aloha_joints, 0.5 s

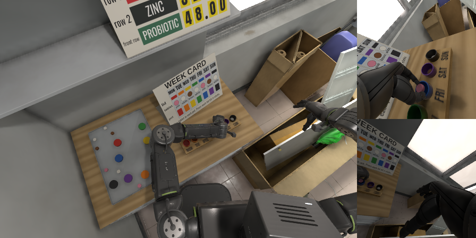R joints 157 81 -127 128 89 -81 45, 419 -315 372, 0 0 -100, 100 0 0, 81, tips 13 -10 103, 18 89 104, 3 90 105, -11 90 102, -24 88 86. L joints 82 12 -108 93 41 -61 84, 522 -60 62, 0 0 -100, -96 29 0, 12, tips 13 -22 104, 13 -55 106, 6 -38 52, -9 -36 47, -18 -35 43. Torso joints 732. Base. Camera 174 173 1009, 39 0 -92, -6 -100 -3
[1.430, 0.218, -1.892, 1.628, 0.712, -1.059, 1.460, 0.15, 0.013, -0.022, 0.104, 0.013, -0.055, 0.106, 0.006, -0.038, 0.052, -0.009, -0.036, 0.047, -0.018, -0.035, 0.043, 2.735, 1.413, -2.216, 2.226, 1.552, -1.420, 0.790, 1.00, 0.013, -0.010, 0.103, 0.018, 0.089, 0.104, 0.003, 0.090, 0.105, -0.011, 0.090, 0.102, -0.024, 0.088, 0.086, 0.732, 0.000, 0.000, 0.000]

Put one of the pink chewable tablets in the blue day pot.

[1.431, 0.218, -1.892, 1.628, 0.712, -1.059, 1.460, 0.35, 0.013, -0.012, 0.104, 0.013, -0.067, 0.106, 0.005, -0.037, 0.061, -0.009, -0.034, 0.052, -0.018, -0.033, 0.047, 2.735, 1.413, -2.216, 2.226, 1.552, -1.420, 0.790, 1.00, 0.013, -0.010, 0.103, 0.018, 0.089, 0.104, 0.003, 0.090, 0.105, -0.011, 0.090, 0.102, -0.024, 0.088, 0.086, 0.732, 0.000, 0.000, 0.000]
